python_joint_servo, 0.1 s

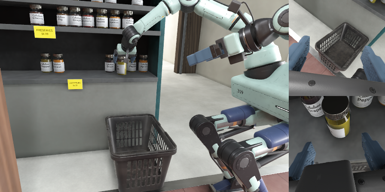R joints 24 37 7 74 95 -57 -65, 438 -566 569, 4 -76 -64, -100 -5 0, 88. L joints -9 2 -10 145 106 40 16, 300 39 660, 49 -76 -44, -83 -56 5, 94. Torso joints 18. Camera 611 575 724, -25 -92 -30, -97 25 4
right.servo_j([0.419, 0.638, 0.117, 1.286, 1.662, -1.000, -1.128])
right.gripper.move(0.088)
left.servo_j([-0.158, 0.034, -0.172, 2.523, 1.846, 0.694, 0.276])
left.gripper.move(0.094)
torso.move(0.018)

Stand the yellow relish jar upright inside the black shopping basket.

right.servo_j([0.477, 0.677, 0.104, 1.186, 1.664, -0.950, -1.199])
left.servo_j([-0.158, 0.034, -0.172, 2.523, 1.845, 0.694, 0.276])
